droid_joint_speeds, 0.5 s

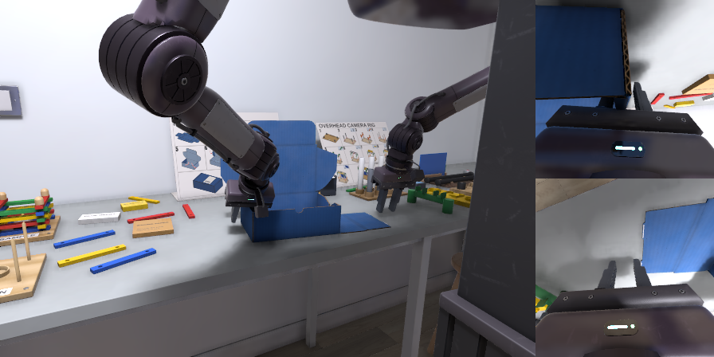R joints 34 50 -76 91 -39 -39 108, 426 -235 32, 26 -2 -97, 5 100 0, 31. L joints 1 32 -49 89 15 -44 39, 466 182 30, 60 5 -80, 6 99 11, 31. Torso joints 930. Base. Camera -315 375 302, 93 -31 -21, -32 -95 1

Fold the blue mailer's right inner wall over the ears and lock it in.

[-0.03, -0.08, -0.03, -0.13, 0.11, 0.03, -0.09, 0.72, 0.00, 0.00, 0.00, 0.00, 0.00, 0.00, 0.00, 0.72, 0.000, 0.000, 0.000, 0.000]
